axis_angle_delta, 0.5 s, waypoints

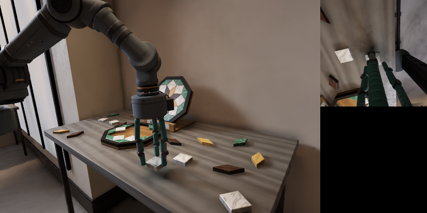R 418 -461 48, 1 -1 -100, -84 -55 0, 58. Base. Camera 76 -834 317, 70 68 -21, 69 -72 -6

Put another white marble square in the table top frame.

position: 5.6 18.6 2.2; rotation: 0.11 0.21 0.97 1.6; gripper: 5.4
